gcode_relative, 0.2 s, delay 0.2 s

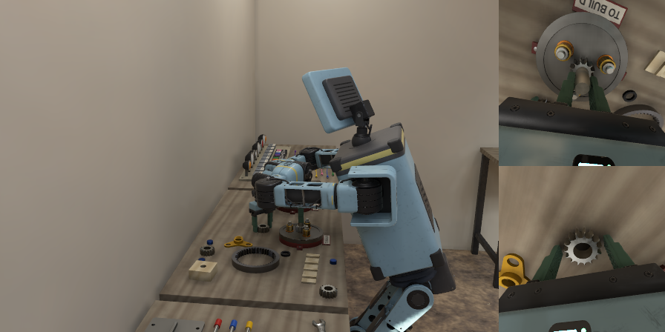R 507 -139 18, 0 0 -100, -59 -80 0, 70. L 331 -96 94, -1 -1 -100, -23 97 -1, 23. Base. Camera -34 1794 831, 29 -92 -26, -96 -29 -1

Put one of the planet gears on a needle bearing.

T1 G91 G1 X0.0 Y0.0 Z0.0 A0.0 B0.0 C0.0 S48.0
T2 G91 G1 X0.0 Y0.0 Z0.0 A0.0 B0.0 C0.0 S70.2
